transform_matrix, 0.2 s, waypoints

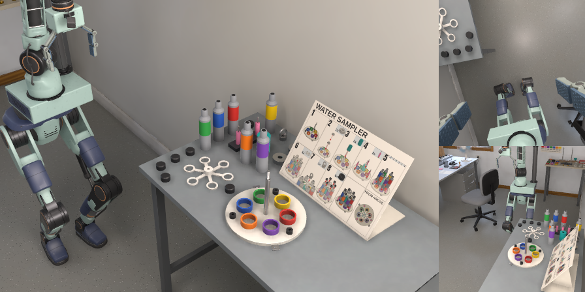R 429 -56 463, 0 0 -100, 0 -100 0, 138. Base. Camera 1871 -753 1264, -59 54 -59, 68 74 0
matrix: 1.000 0.000 0.001 0.429 0.000 -1.000 -0.001 -0.056 0.001 0.001 -1.000 0.463; gripper: 0.138
base: 0.000 0.000 0.000

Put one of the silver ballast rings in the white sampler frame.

matrix: 1.000 0.001 0.000 0.429 0.001 -1.000 0.000 -0.056 0.000 0.000 -1.000 0.463
base: 0.015 -0.018 0.039
